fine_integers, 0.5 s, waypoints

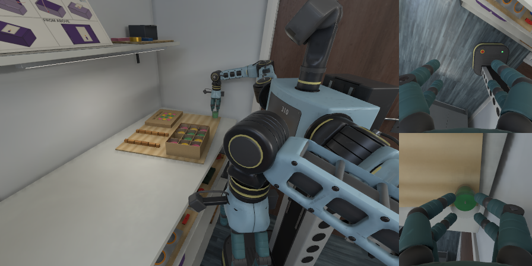R 211 -676 84, 0 0 -100, -33 -94 0, 27, tips 19 -22 130, 19 21 131, -19 22 131, -19 -22 130. L 331 330 209, 0 0 -100, 0 -100 0, 76, tips 19 46 131, 19 -46 131, -19 -46 131, -19 46 131. Base. Camera 423 534 555, -7 -87 -48, -100 8 1
21093,-67589,8401,30952,-5216,-15,2676,1857,-2189,13046,1857,2108,13064,-1857,2173,13057,-1857,-2228,13046,33076,32979,20900,31397,-16,-43,7649,1857,4639,13125,1857,-4630,13103,-1857,-4615,13116,-1857,4625,13149,0,0,0

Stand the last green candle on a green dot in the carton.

21093,-67589,10901,30967,-5093,89,586,1856,-976,12671,1857,268,12450,-1857,328,12449,-1857,-364,12438,33106,32989,20864,31394,-117,-8,7606,1857,4622,13126,1857,-4688,13154,-1857,-4677,13150,-1857,4657,13147,-2,-35,-1
